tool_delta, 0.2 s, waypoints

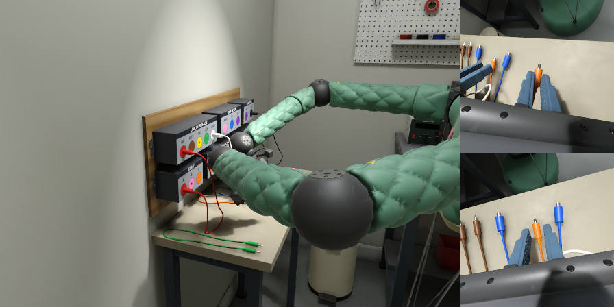R 154 503 1118, 54 81 -22, -38 0 -92, 22. L 101 476 968, 56 78 27, -31 50 -81, 12. Base. Camera 1321, 0 30 95, 100 -1 0

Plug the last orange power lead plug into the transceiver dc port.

R493498516500500500500 L500500500500500500488 B500500500
